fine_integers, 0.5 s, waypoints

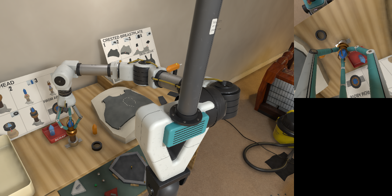R 550 201 930, 0 0 -100, 73 69 0, 30, tips 0 -21 199, 19 11 199, -18 11 199. Camera -388 365 1800, 67 -44 -60, -50 -86 7
55023,20081,93032,12451,28841,-53,3032,0,-2149,19884,1940,1080,19925,-1812,1060,19930

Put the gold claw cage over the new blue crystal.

55001,20133,92555,12326,28905,-39,1553,0,-1783,19779,1377,858,19728,-1269,833,19744
